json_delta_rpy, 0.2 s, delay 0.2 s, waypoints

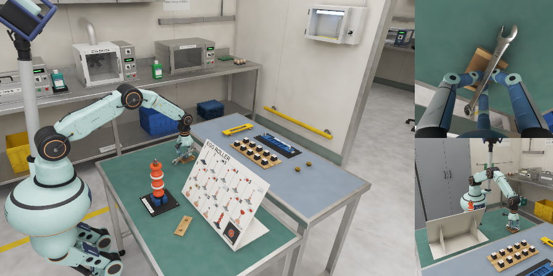R 618 31 20, 1 0 -100, -3 100 0, 0, tips 0 -9 143, 6 2 142, -7 3 142. Base. Camera -50 -1179 902, 49 72 -48, 83 -56 1

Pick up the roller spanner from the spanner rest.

{"arm": {"position": {"x": -0.1, "y": -0.1, "z": 1.2}, "rotation": {"roll": -0.5, "pitch": 0.1, "yaw": 0.0}, "grip": 0.04, "thumb": {"thumb_x": 0.0, "thumb_y": -1.8, "thumb_z": 1.2}, "index": {"index_x": 2.8, "index_y": 2.6, "index_z": 2.7}, "middle": {"middle_x": -2.8, "middle_y": 2.8, "middle_z": 2.7}}, "base": {"forward": -0.8, "left": 0.2, "turn_left": 0.0}}
